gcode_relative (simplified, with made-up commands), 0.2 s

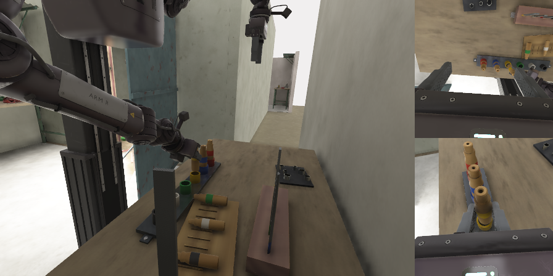R 232 111 114, 14 79 -59, 99 -16 2, 27. L 398 292 449, 0 0 -100, 0 -100 0, 110. Base. Camera 505 -512 379, -33 90 -28, 94 34 2

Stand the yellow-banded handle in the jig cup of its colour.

T1 G91 G1 X-1.2 Y1.6 Z-0.6 A0.7 B1.0 C-0.5 S0.0
T2 G91 G1 X0.0 Y0.3 Z-0.1
